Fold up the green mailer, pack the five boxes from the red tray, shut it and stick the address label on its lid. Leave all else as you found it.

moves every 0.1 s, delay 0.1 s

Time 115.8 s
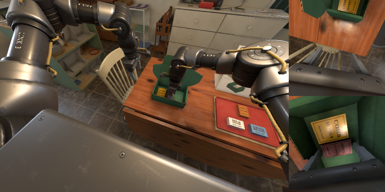C555 R545635349500600500533500594097e581541306 L488605368513599509467513407087e422520346 E520555

R519449487
R534461476
R549475471
R558486471e555485473
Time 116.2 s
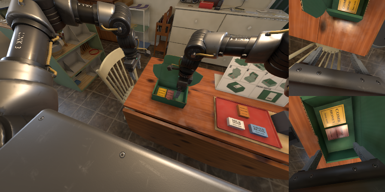C555 R558618341500600500533500594097e597528299 L488605368513599509467513407087e422520346 E520555

R562492473e554489470
R564496475e551494468
R565500478e547498467
R567502481e543501466
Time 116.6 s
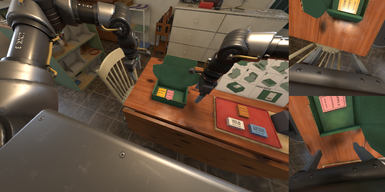C555 R584616331500600500533500594097e619525285 L488606368513599509467513407087e422520346 E520555

R568504485e537502467
R567505488499501500500
R567504489
R567504489500501499500
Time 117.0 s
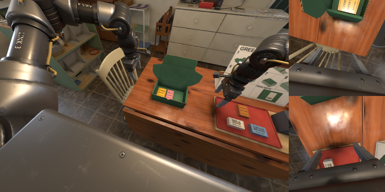C555 R612617325499600499534501594097e633527272 L488605368513599509467513407087e422520346 E520555

R567505488
R567505488e516503479
R567505489500501500500e512503484
R567505490e509505488
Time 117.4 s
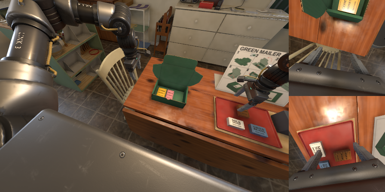C555 R640620320499600499535501594097e640529263 L488605368513599509467513407087e422520346 E520555

R550504492500501499500
R524502496
R504500500
hold
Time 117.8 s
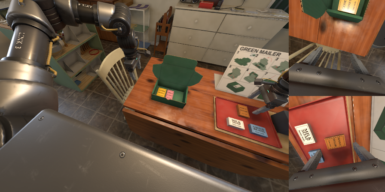C555 R654621318499600499535501593097e642530261 L487605368513599509467513407087e422520346 E520555

hold
R500500500
R500503499
R498515498501500500500
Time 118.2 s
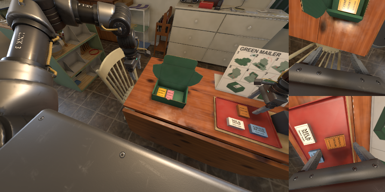C555 R654621318500600499535501593097e642531261 L488605368513599509467513407087e422520346 E520555

R496527496
R497531497e506525498
R499528499e504523500
R500524500e502517501
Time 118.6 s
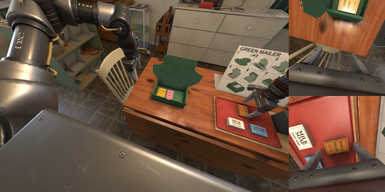C555 R653633317500600500535500593097e644539261 L488605368513599509467513407087e422520346 E520555

R499517500e500510502
R499509500
hold
hold
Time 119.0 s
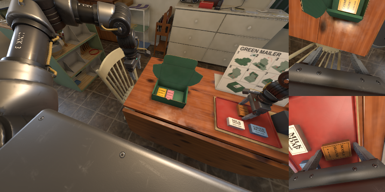C555 R653637317500600500535500594097e644542262 L488605368513599509467513407087e422520346 E520555

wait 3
R500499500
hold
hold
R500499500500501500494
hold
hold
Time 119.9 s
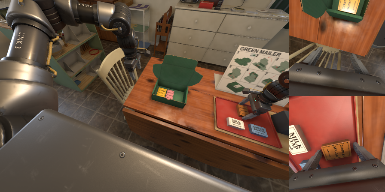C555 R653637317500600500536500593097e644542261 L488605368513599509467513407087e422520346 E520555

hold
R500500500500500500494
hold
R499500500500499500494
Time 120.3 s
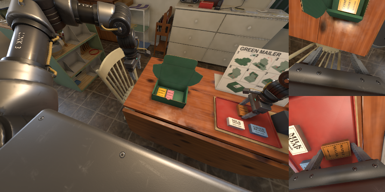C555 R653637317500600500536500593085e644542262 L488605368513599509467513407087e422520346 E520555

hold
R500500500500500500494
hold
hold
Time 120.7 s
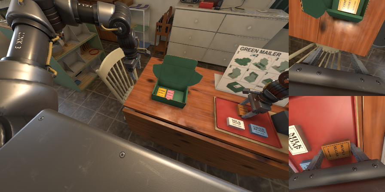C555 R653637317500600500536500593079e644542262 L488605368513599509467513407087e422520346 E520555

R500493499
R501483499
R493468501
R479455503
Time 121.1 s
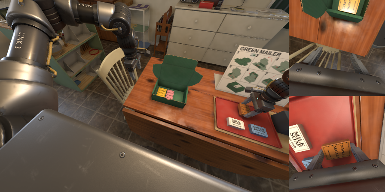C555 R652630317500600500536500593079e644538260 L487605368512599509467513407087e422520346 E520555

R464456506
R452470508e491479507
R443484510
R439494511
